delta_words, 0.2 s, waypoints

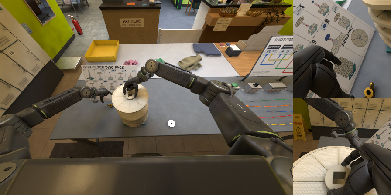R -94 450 320, -19 82 -54, -94 0 33, 33, tips 12 8 105, 12 68 105, 5 38 53, -8 36 47, -18 35 43. L -295 613 406, 1 100 -1, -56 -1 -83, 51, tips 13 4 104, 12 -83 105, 5 -37 62, -8 -34 55, -18 -33 50. Base. Head -1 56. Camera 741, 0 83 56, 100 0 0

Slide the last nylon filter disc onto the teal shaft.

R right 1 down 2 near 1 close 15t501517498i502483497m500500500r500500500l500500500 L tipaway 0 open 1m500500499r500500500l500500500 B500500500 E500500
